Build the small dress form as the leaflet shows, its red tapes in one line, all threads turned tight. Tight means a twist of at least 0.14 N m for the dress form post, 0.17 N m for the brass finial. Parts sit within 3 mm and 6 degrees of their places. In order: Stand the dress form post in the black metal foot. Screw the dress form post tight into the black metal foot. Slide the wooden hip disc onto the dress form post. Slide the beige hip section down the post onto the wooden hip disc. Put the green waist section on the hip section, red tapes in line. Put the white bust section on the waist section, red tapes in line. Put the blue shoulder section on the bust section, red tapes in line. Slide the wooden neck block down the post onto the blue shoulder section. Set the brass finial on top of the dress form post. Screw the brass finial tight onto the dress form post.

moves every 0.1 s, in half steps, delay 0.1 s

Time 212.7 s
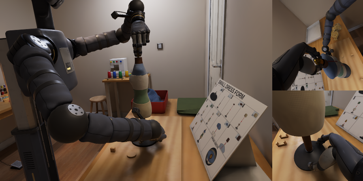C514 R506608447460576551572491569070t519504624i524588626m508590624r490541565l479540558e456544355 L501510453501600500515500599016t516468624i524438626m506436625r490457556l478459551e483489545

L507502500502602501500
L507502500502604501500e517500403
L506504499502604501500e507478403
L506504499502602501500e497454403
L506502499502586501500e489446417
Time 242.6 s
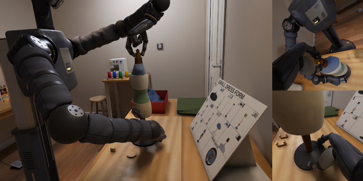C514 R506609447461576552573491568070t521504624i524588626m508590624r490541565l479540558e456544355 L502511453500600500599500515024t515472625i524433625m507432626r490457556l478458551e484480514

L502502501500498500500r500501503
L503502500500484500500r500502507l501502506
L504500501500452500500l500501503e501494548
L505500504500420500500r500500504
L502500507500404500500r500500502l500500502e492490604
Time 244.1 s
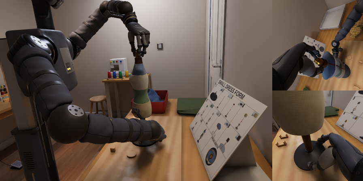C514 R506609447461576552573491568070t521504624i524588626m508590624r490541565l479540558e456544355 L501511453499600500432500573031t515476624i524431625m507430626r490459566l479461560e457441543

L503500500500406500500e429424402
L504500498500430500500e466468435
L506500499500468500500
hold
hold
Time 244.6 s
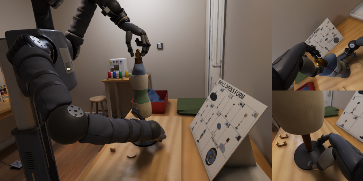C514 R506609447461576552572491568070t521504624i524588626m508590624r490541565l479540558e456544355 L501511453500600500405500532031t515476624i524431625m507430626r490459566l479461560e447431529

Lt500499500m500501500
Lt500495500i500504500m500506500
hold
Lt500495500i500504500m500506500
Lt500495500i500504500m500505500
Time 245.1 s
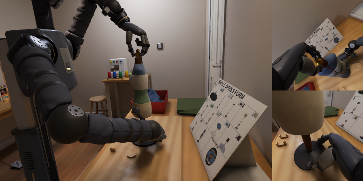C514 R506609447461576552573491568070t521504624i524588626m508590624r490541565l479540558e456544355 L501510453500600500405500532021t515471624i524435625m507436626r490459566l479461560e447431529

Lt500496500i500504500m500501499
Lt500500499i500502500m500502499
Lt500496498i499501499m499504498r500500499l500500499
Lt501491497i499503499m499506498r500500497l501500497
Lt501492498
Lr500500497l501499497
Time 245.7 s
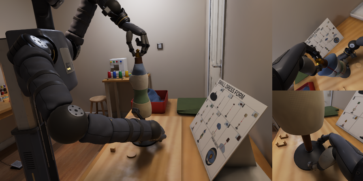C514 R506609447461576552573491568070t521504624i524588626m508590624r490541565l479540558e456544355 L501511453500600500405500532017t515469624i524436625m506438625r490459564l479461558e447431529

L503502500500526500500r500500497l501500497e533528542
L502502501500566500500r500500497l501500497
L505502504499588502500r500500497l500500498
L506502505499590502500r500500497l500500498
L504502501500590500500t499492499i499504499l500499498
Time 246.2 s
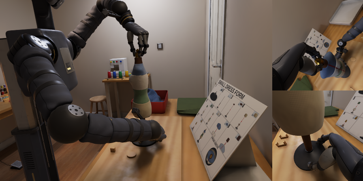C514 R506609447461576552572491568070t521503624i524588626m508589624r490541565l479540558e456544355 L501511454499600500438500579016t517468624i524436625m506438625r490460559l479461554e463449548

L503502500500592500500t498491498r500499498e563604532
L504502501500594500500t497491497i499506498m500505498l500499499
L504502501500596500500r499499498l500499499
L506502499500596500500e548570456
L506502499500598500500t496492497r500499499l500499499
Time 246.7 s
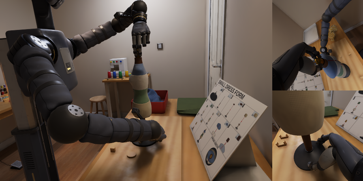C514 R506609447461576552572491568070t521504624i524588626m508590624r490541565l479540558e456544355 L502511453500600500522500598016t517468624i524436625m505438625r490459557l479459552e478474547

L503502500500598500500e535538419
L503502500500598500500
L503502500500598500500t496491498m501504499r499499499e517512400
L500500503500598500500e507494398
L501500506501578498500t501492498i499508498m501500500e498486419
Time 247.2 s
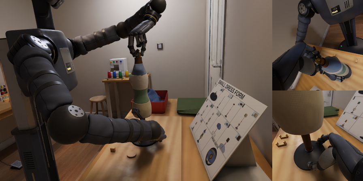C514 R506609447461576552572491568070t521504624i524588626m509590624r490541565l479540558e456544355 L502511452499600499591501541014t512467623i524435625m506441624r490457556l478459551e484480522

L502500504503540500500
hold
Lt500491498i499509498
hold
L503500502500500500500
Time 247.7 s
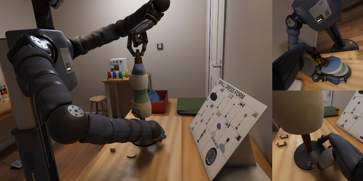C514 R506609447461576552572491568070t522504624i524588626m509590624r490541565l479540558e456544355 L502511452499600500597501524014t514467624i524435626m506441624r489457556l478459551e484479516

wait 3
L503502502500500500500
hold
L503500502
hold
Lt500493498i499507498
Lt500498499i500503499
Lt500501500i500499500m500499500
Lt500502500i500498500m500498500
Lt500503500i500497500m500496500
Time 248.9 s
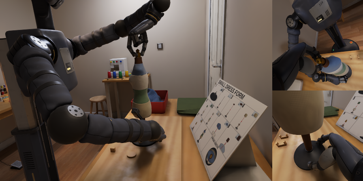C514 R506609447461576552573491568070t521504624i524588626m509590624r490541565l479540558e456544355 L502510452499600499597501524016t514468624i524434626m506441624r489457556l478459551e484479516

Lt500504500i500496500m500495500
Lt500506500i500496500m500491501r500500503l500500503
Li500499500m500492501r500501504l500501503
L503502500t501503500m500496500r500502507l501502506
Lm500499500r500501504
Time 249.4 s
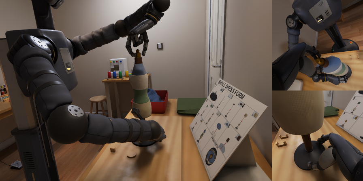C514 R506609447461576552573491568070t521504624i524588626m509590624r490541565l479540558e456544355 L502510452499600499597501524030t514475624i524430626m506430625r490458559l478459554e484479516

L503502500500494500500r500499503l500500503
L502502504501460498500r500500502l500500502
L504502508501424498500r500500502e497492588
L503502510500408500500e489484602
L502500507499406502500r500501501l501500501e480480600
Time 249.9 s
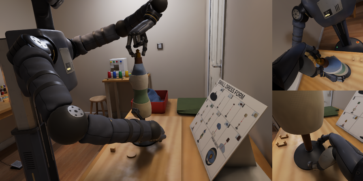C514 R506609447461576552573491568070t521504624i524588626m509590624r490541565l479540558e456544355 L502511453500600500581499558031t515476624i524430626m506430625r490459564l478461559e483478531

L500500503499406502500
L503500500500406500500r500501501e463460580
L503502500500406500500
L502500501498412499500e451434546
L502500501497446500500
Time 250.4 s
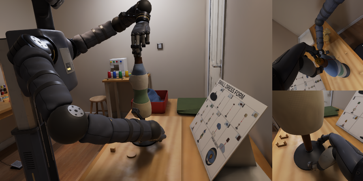C514 R506609447461576552573491568070t521504624i524588626m509590624r490541565l479540558e456545355 L502511454499600501514499599031t515476624i524430626m506430625r490460566l479461559e476469548

L502500501497482500500
hold
L506502499
hold
hold
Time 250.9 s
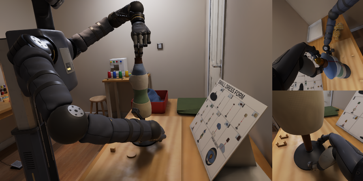C514 R506609447461576552572491568070t521504624i524588626m508590624r490541565l479540558e456544355 L502511454500600499490501599031t515476624i524430626m506430625r490460566l479461559e471463551

hold
L501500498
hold
hold
hold
Lt500497500i500506499m500504500
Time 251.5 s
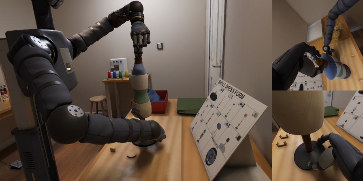C514 R506609447461576552573491568070t521504624i524588626m508590624r490541565l479540558e456544355 L501510453500600499490501600031t515476624i524430626m506430625r490460566l479461559e471463551

Lt500496500m500505500
Li500506500m500505500
Lt500496500i500504500m500505500
Li500504500m500505500
Lt500497500i500499500m500502500
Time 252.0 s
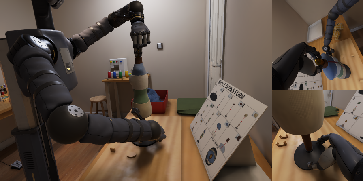C514 R506609447461576552573491568070t521504624i524588626m508590624r490541565l479540558e456544355 L501510453500600499490501600020t515471624i524437625m506436625r490460566l479461559e471463551

Lt500496499i499503499m500502499
Lt501487496i498507498m499506497r500499498l500500498
Lt502479492i498512496m499510495r500500497
Lt502478492i498512496m499511495r500500497l501500497
Li498513496m500512496r500500497
Lt501482494i499511496m500510496r500500497l501499498
Lt501486496i499509497m500508497r500500497l500500498
L504502501r500500497l500500498
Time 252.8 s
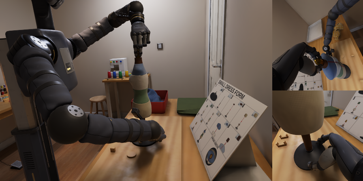C514 R506609447461576552573491568070t521504624i524588626m508590624r490541565l479540558e456544355 L501510453500600499490501600016t515469624i524438625m506438625r490460561l479460555e471463551

Li498508498l500500498
Lr500499497l500499498
hold
hold
Lr500499499l500499498
hold
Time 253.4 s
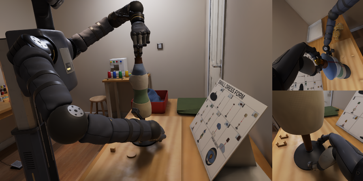C514 R506609447461576552573491568070t521504624i524588626m508590624r490541565l479540558e456544355 L501510453500600499490501600016t515469624i524438625m506438625r490458557l478458551e471463551

hold
L506504502502524501500t500485495r500499499
L506504502502548501500
L508502503500556500500t500484495i499510497e531542476
R496520499 L506502502500556500500t500482494i498511496m500508496r499499500e527534468
L504502501500556500500t499480493i498513495m500509496
